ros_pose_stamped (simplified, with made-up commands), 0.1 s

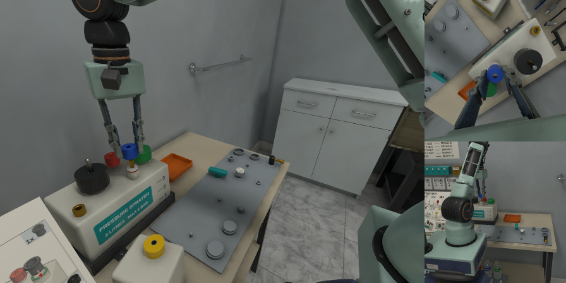R 594 58 994, 0 0 -100, 42 91 0, 32. Base. Camera 224 315 1232, 44 -76 -47, -86 -51 3
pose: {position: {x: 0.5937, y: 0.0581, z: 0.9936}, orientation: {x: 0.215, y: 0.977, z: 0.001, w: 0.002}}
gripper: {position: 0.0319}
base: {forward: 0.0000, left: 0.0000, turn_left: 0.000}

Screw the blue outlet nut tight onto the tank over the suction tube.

pose: {position: {x: 0.5933, y: 0.0585, z: 0.9916}, orientation: {x: 0.216, y: 0.976, z: 0.001, w: 0.002}}
gripper: {position: 0.0216}
base: {forward: -0.0001, left: -0.0001, turn_left: 0.000}
